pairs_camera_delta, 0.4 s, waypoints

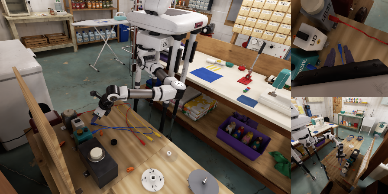R -285 119 928, -57 61 55, 19 -55 81, 28. Base. Camera 710, 9 -81 -58

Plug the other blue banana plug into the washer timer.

position x=-12 y=+32 z=+25
